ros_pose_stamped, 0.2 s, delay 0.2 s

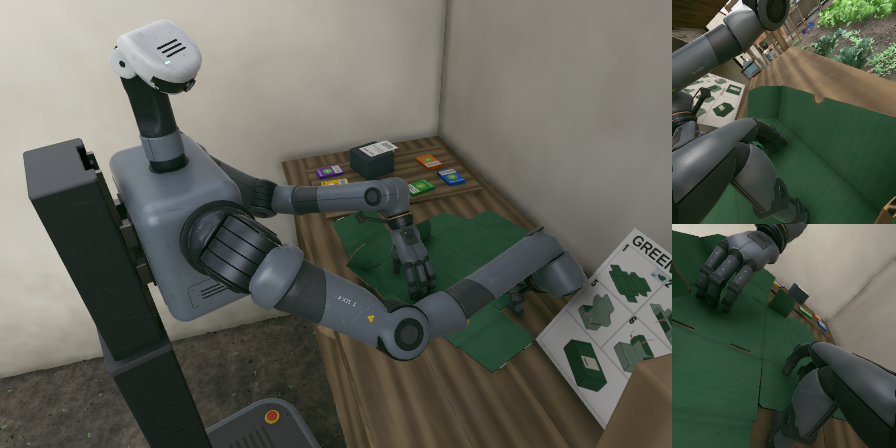R 645 -290 826, 4 14 -99, 31 94 15, 32, tips 17 13 110, 27 80 112, 6 44 75, -13 40 67. L 491 -123 838, 1 -2 -100, 17 98 -2, 83, tips 17 3 123, 28 -96 125, 6 -97 125, -17 -97 121. Base. Camera -69 -776 1613, 41 71 -57, 85 -53 -6
right_pose: {position: {x: 0.6453, y: -0.2899, z: 0.8261}, orientation: {x: 0.156, y: 0.985, z: 0.073, w: 0.011}}
right_gripper: {position: 0.0322}
right_thumb: {thumb_x: 0.0170, thumb_y: 0.0131, thumb_z: 0.1097}
right_index: {index_x: 0.0269, index_y: 0.0797, index_z: 0.1116}
right_middle: {middle_x: 0.0056, middle_y: 0.0439, middle_z: 0.0748}
right_ring: {ring_x: -0.0131, ring_y: 0.0400, ring_z: 0.0666}
left_pose: {position: {x: 0.4912, y: -0.1228, z: 0.8381}, orientation: {x: 0.087, y: 0.996, z: -0.009, w: 0.007}}
left_gripper: {position: 0.0830}
left_thumb: {thumb_x: 0.0171, thumb_y: 0.0028, thumb_z: 0.1235}
left_index: {index_x: 0.0281, index_y: -0.0960, index_z: 0.1248}
left_middle: {middle_x: 0.0056, middle_y: -0.0974, middle_z: 0.1246}
left_ring: {ring_x: -0.0171, ring_y: -0.0970, ring_z: 0.1207}
base: {forward: 0.0000, left: 0.0000, turn_left: 0.000}

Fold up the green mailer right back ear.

right_pose: {position: {x: 0.6445, y: -0.2760, z: 0.8199}, orientation: {x: 0.157, y: 0.985, z: 0.076, w: 0.009}}
right_gripper: {position: 0.0329}
right_thumb: {thumb_x: 0.0169, thumb_y: 0.0125, thumb_z: 0.1111}
right_index: {index_x: 0.0265, index_y: 0.0799, index_z: 0.1116}
right_middle: {middle_x: 0.0056, middle_y: 0.0439, middle_z: 0.0749}
right_ring: {ring_x: -0.0133, ring_y: 0.0401, ring_z: 0.0661}
left_pose: {position: {x: 0.4895, y: -0.1225, z: 0.8279}, orientation: {x: 0.088, y: 0.996, z: -0.005, w: 0.000}}
left_gripper: {position: 0.0673}
left_thumb: {thumb_x: 0.0203, thumb_y: -0.0058, thumb_z: 0.1245}
left_index: {index_x: 0.0278, index_y: -0.0968, index_z: 0.1253}
left_middle: {middle_x: 0.0056, middle_y: -0.0951, middle_z: 0.1257}
left_ring: {ring_x: -0.0174, ring_y: -0.0968, ring_z: 0.1207}
